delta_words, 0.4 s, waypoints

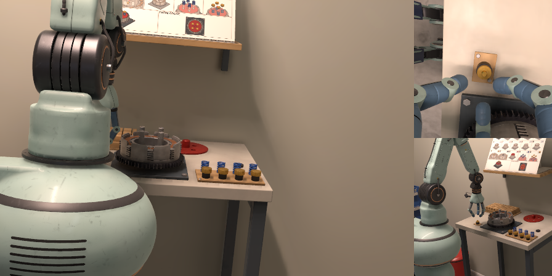R -247 357 1322, -8 100 -1, 29 3 96, 32, tips 0 -28 146, 19 11 146, -19 11 146. Base. Camera 431, 2 24 97, 100 -9 0

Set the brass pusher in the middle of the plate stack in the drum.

R left 1 down 17 near 1 tipnear 1 cw 7 tipleft 1 open 1t500503500i502501500m497501500 B500500500
